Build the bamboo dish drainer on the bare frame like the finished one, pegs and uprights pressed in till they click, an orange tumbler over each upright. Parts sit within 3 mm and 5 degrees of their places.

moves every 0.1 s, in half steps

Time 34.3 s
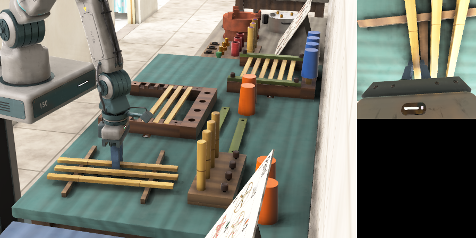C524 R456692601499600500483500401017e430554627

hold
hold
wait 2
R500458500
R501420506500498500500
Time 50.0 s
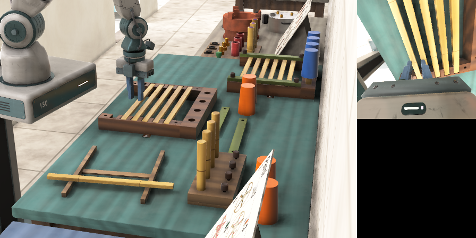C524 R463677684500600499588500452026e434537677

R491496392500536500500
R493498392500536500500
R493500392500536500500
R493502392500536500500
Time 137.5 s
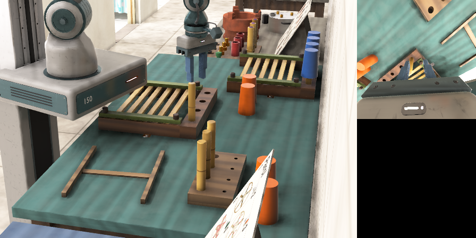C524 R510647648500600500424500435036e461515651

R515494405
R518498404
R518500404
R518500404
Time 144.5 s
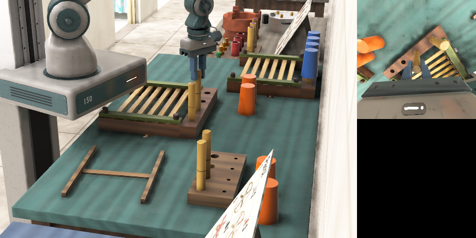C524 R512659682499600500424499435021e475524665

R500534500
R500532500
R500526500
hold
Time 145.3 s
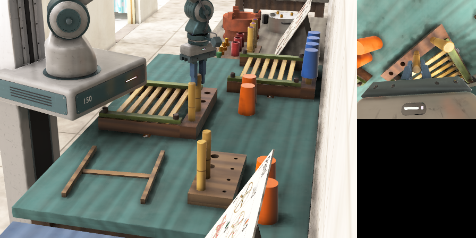C524 R512663682499600499424499435021e477526667

R498500500
R498498500
R498498500
hold
hold
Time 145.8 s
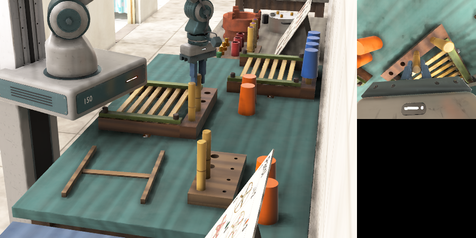C524 R512663682499600500424499435021e477526666

R498498500500500500515
hold
hold
hold
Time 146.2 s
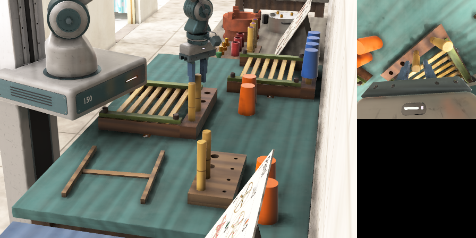C524 R512662682499600500424499435036e477525665

R502482500
R502442500
R500426478
R501444437
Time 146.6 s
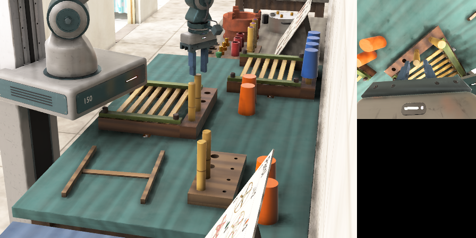C524 R512652681500600500424499435036e469520662

R505470405
R506484393
R504490393500500500506
R504494393
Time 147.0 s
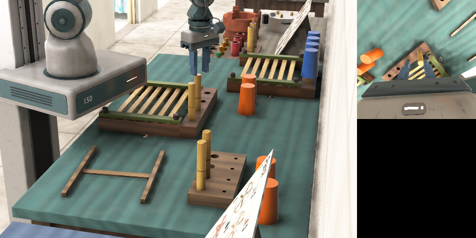C524 R513647659499600500424500435042e463516651

R506496391
R506498391
R506498391
R504500391
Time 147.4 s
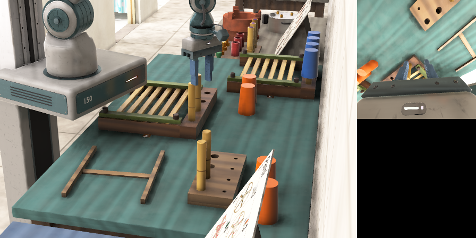C524 R513645636499600501424500435042e461516641

R504502391
R506502391
R506504393
R504506393
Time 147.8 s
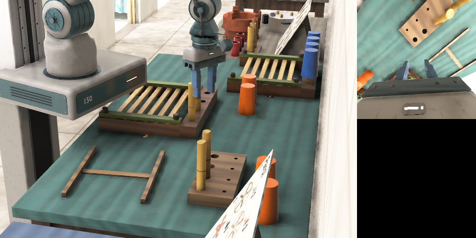C524 R514646612499600501424500435042e462519630

R506508391
R506510391
R505516395
R504524399
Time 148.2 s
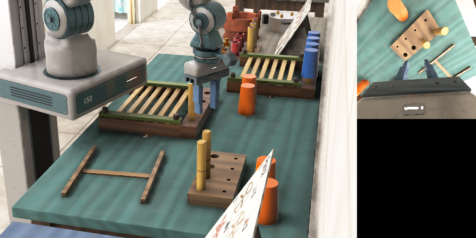C524 R514648588499600501424500435042e464524619

R504530421
R502532462
R499524494
hold
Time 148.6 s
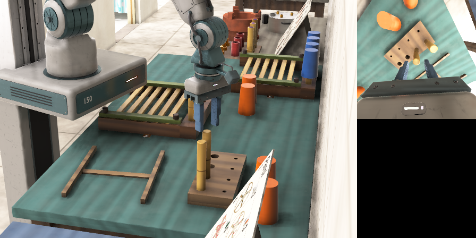C524 R514653578499600501424500435042e466529611

hold
hold
hold
hold
R500536500
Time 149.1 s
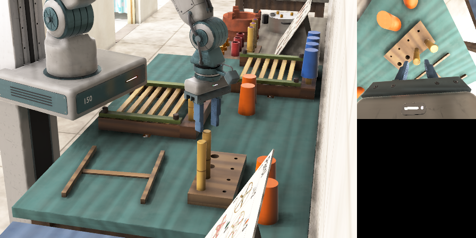C524 R514653578499600500424500435042e467529612

R500564500
R502554500
R502524500
hold
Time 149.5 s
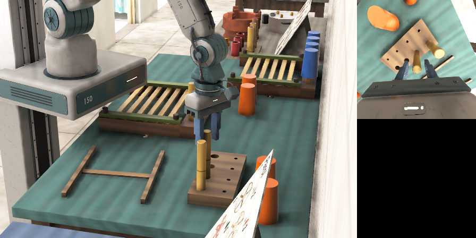C524 R514663578499600501424500435042e471535608

hold
R500502500500500500460
R500502500500500500460
R500502500500500500460
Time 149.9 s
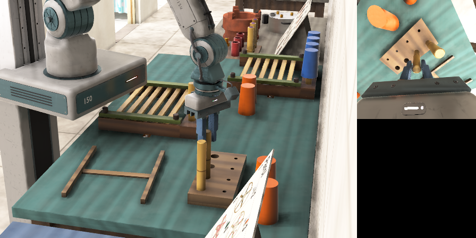C524 R514663578499600501424500435021e471535608

hold
hold
hold
R500464500
R499430506
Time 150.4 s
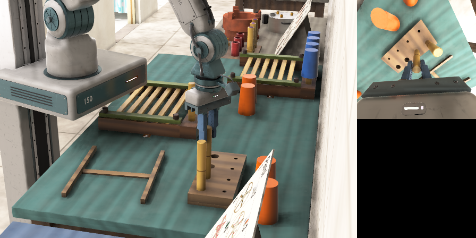C524 R515660578499600501424500435021e470533609

R497420536
R498432569e464452556
R502442590e467456561
R501448596e469460561
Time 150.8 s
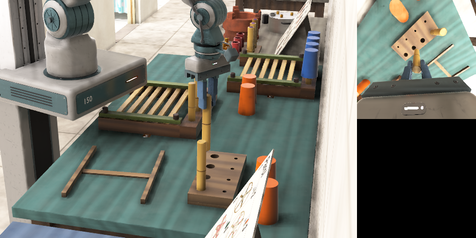C524 R515644591500600500424500435021e462522621

R498454598e469464561
R498458600e468468559
R500458600e466472554
R500460602
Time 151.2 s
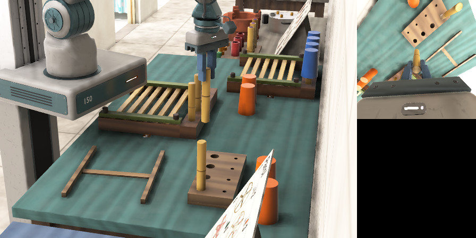C524 R515633615499600500424499435021e455515634

R500462602
R500464602
R500468602
R499470604
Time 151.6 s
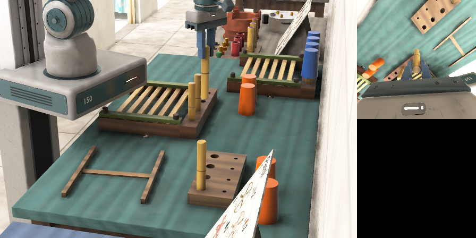C524 R516625638499600500424499435021e449511644

R501472606
R501474606
R501478606
R501484606
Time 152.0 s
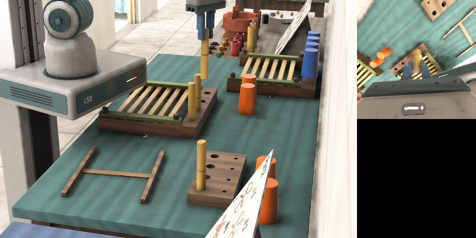C524 R516619661499600500424499435021e446510651

R500490608
R498496608
R500506608
R499520606
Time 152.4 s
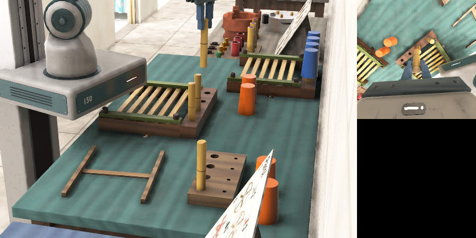C524 R517619681499600499424499435021e449511656

R500540598
R501560586
R500582561
R499600535
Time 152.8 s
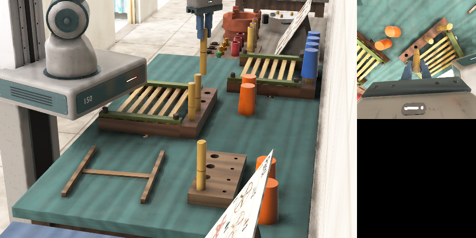C524 R517634701499600499424499435021e462516662

R499608514
R502604502
R500576500500500500500
R498544498
